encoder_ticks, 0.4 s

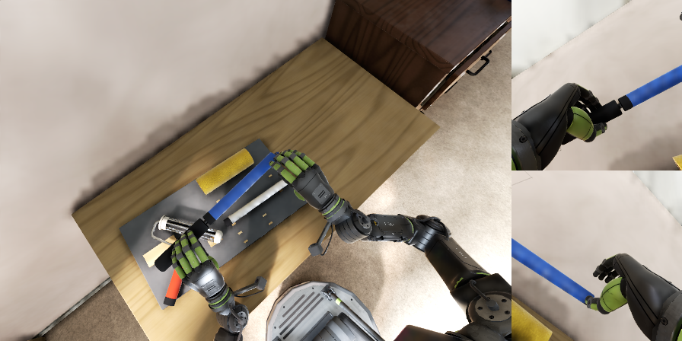R joints 24 34 -32 127 -31 -44 52, 547 -148 1042, 93 4 -37, 36 17 92, 43, tips 15 18 124, 21 76 126, 4 76 125, -13 76 121, -28 78 109. L joints 27 34 -52 106 -88 -50 118, 566 119 992, 98 -16 -6, -7 -6 -100, 27, tips 15 -25 124, 21 -67 125, 5 -67 125, -12 -66 122, -28 -65 109. Torso joints 363. Base. Camera 387 64 1668, 29 -25 -92, -66 -76 0
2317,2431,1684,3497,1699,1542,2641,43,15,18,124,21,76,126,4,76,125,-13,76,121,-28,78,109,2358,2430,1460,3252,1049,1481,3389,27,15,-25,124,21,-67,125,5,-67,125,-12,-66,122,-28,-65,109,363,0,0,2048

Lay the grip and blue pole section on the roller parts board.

2340,2492,1709,3423,1826,1695,2698,43,16,18,124,21,76,125,4,76,125,-13,77,121,-28,78,109,2357,2429,1461,3252,1049,1479,3391,12,21,-63,109,20,-47,118,5,-57,121,-12,-62,120,-28,-63,109,363,0,0,2048
